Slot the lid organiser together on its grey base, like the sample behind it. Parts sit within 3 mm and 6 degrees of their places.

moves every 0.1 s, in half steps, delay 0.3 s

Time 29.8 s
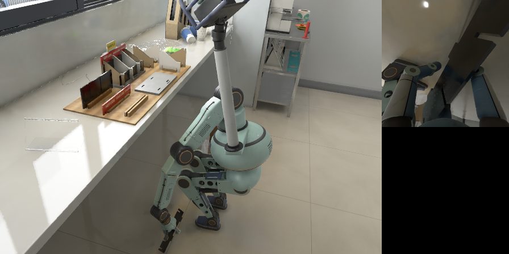C531 R491869564533590528419512558020t500482646i516509647m485509646e495734574

R491480491487502508500
R491478491485500507500
R490480493486500505500
R492482494488502506500
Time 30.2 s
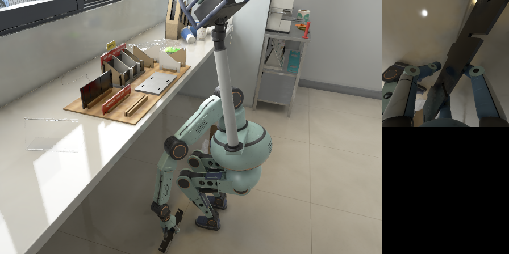C531 R489865562528594519419512558020t500482646i516509647m484509647e487724573

R496488495492502504500
hold
hold
hold
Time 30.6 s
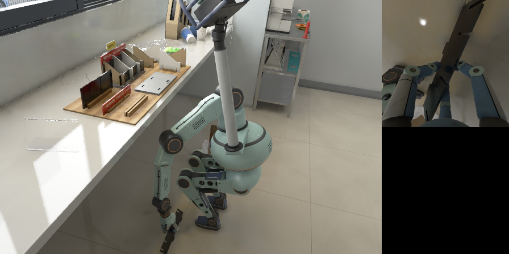C531 R488862560524596511419514557020t500482646i516509647m484509647e482717574

hold
Rt500504500i496497500m504498500
hold
Rt500504500i495497500m504497500
Rt500504500i495498500m505497500
Rt500504500i495498500
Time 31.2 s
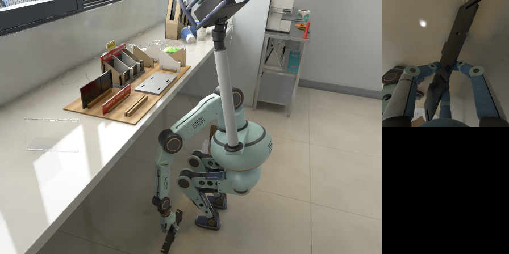C531 R488862560525596511419514557017t500484646i514508647m486508647e482717574

Rt500499500i495497500
Ri495497499m500499499
Rt500512494i487492491m514491491
Rt500524487i476486480m526484480
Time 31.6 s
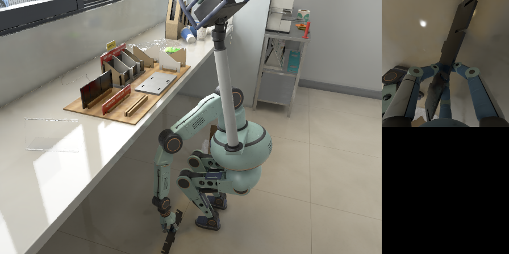C531 R488862560525596510419514557008t500487647i509506647m490507647e482717574

Rt500531479i470481469m533480469
Rt500529480i471481471
hold
Rt500527481i470482470
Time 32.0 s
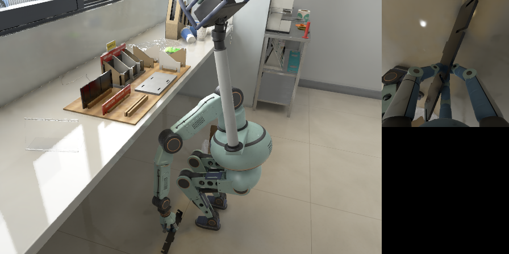C531 R488862560525596510419514557001t500489646i505504645m494505645e482717574

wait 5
R504484491502498501500
R511468478503496502500
R512460467508494506500
R514458463513492507500
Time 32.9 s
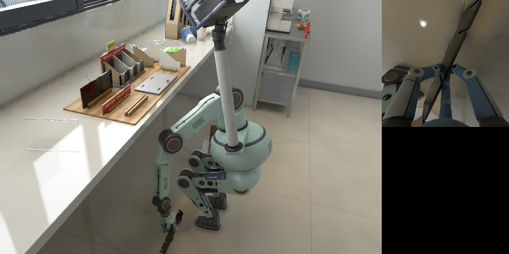C531 R488861560525596511419514557000t500489645i504504645m494504645e481716573

R514458461514490508500
R513458458514488508500
R512460457511492505500
R510460455505496504500
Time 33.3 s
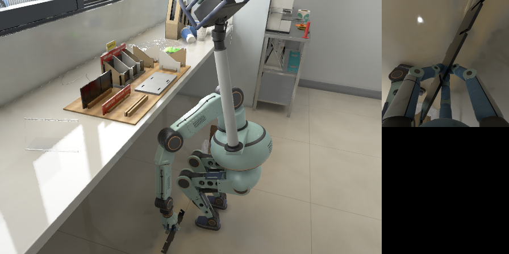C531 R490853553519596518416507554000t500489645i504504645m494504645e484708562

R510466463
R510472470
R504482481
R502494494501500498500
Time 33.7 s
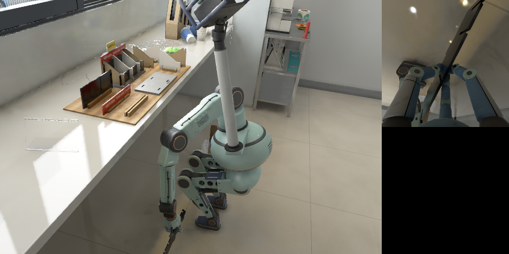C531 R493844544514596525413500549000t500489645i504504645m494504645e487701553

hold
hold
hold
R500496500
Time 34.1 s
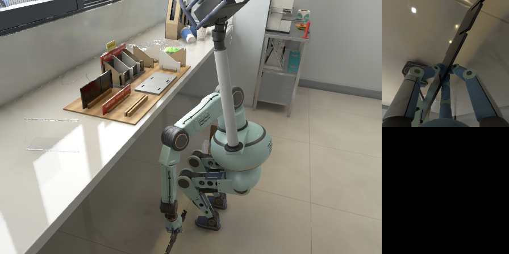C531 R494841541515596526413500549000t500489645i504504645m494504645e488699552

R500486500e500486500
R500474500e503474500
R500464500e503464500
R500456500e504456498
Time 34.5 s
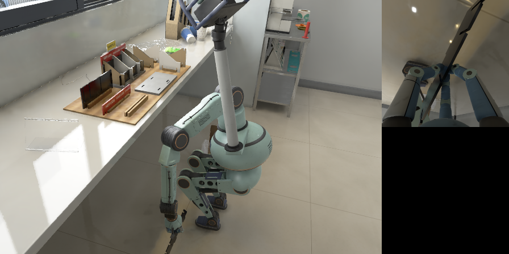C531 R494840541515596526413500549000t500489645i504504645m494504645e488698552

R500448500e504448498
R499446502e504446498
R499454502e506452499
R498462499e508462499
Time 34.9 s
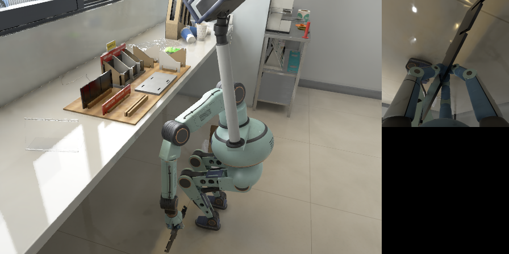C531 R494830541515596526413500549000t500489645i504504645m494504645e489688551

R498462499e508462499
R499460502e508460499
R499460502e508458499
R500458500e507458497
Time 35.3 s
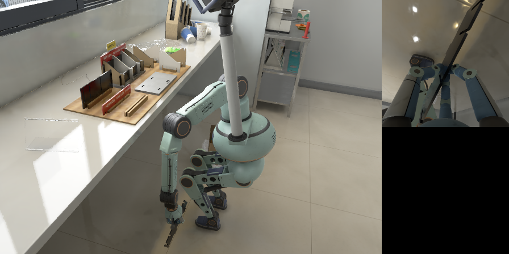C531 R493821541515596526413500549000t500489645i504504645m494504645e490679551

R500460500e507460497
R500460500e506458499
R497462500e506460499
R500460500e504460498
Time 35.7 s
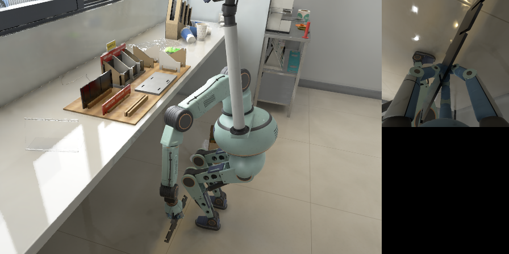C531 R493812541515596526413500549000t500489645i504504645m494504645e492670551

R500462500e504460498
R500462500e502460497
R500464500e502462497
R500462500e502462497
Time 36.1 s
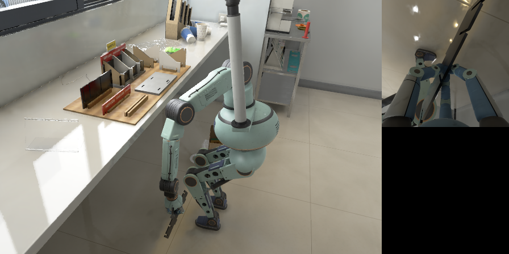C531 R493803541515596526413500549000t500489645i504504645m494504645e492661551

R500458500e502456497
R500456500e501454496
R500458500e500456497
R500460500e500458497
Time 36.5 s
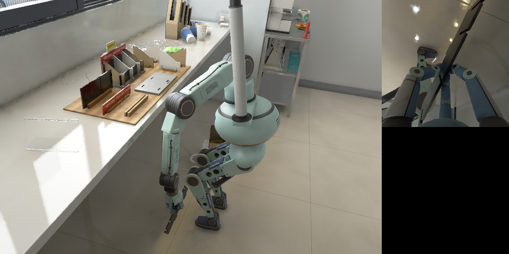C531 R493795541515596526413500549000t500489645i504504645m494504645e493653550

R500462500e501460496
R500472500e504472498
R503482500
hold
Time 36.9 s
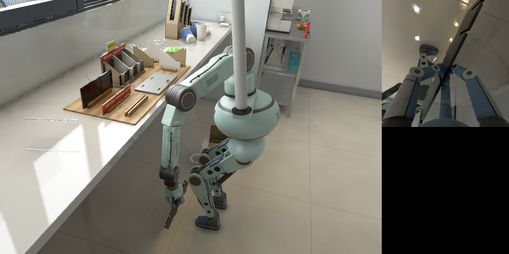C531 R493786541515596526413500549000t500489645i504504645m494504645e493644550

hold
hold
hold
hold
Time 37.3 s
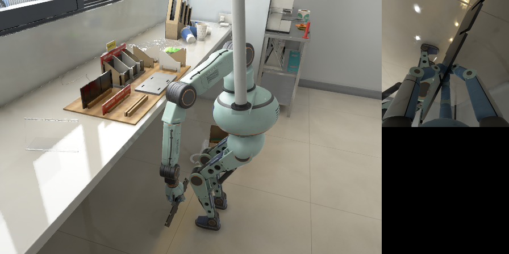C531 R494784541515596526413500549000t500489645i504504645m494504645e493642549

R500472500
R500442500
R500414500
R500400503
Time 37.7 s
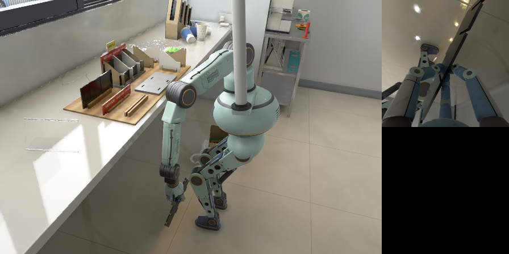C531 R494782541515595526413500549000t500489645i504504645m494504645e493639549

R499388502
R500390503
R500390503
R499390502
